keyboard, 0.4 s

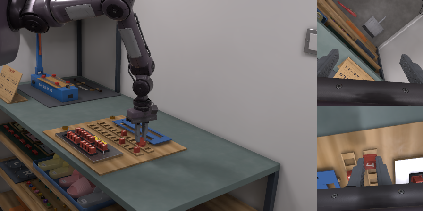R -37 600 1442, 0 100 -1, -81 0 -59, 19. L -895 319 1826, 0 100 0, -99 0 13, 110. Base. Camera 683, 2 31 95, 100 -5 0

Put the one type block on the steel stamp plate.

R> a93 r8 w38 q1 x19
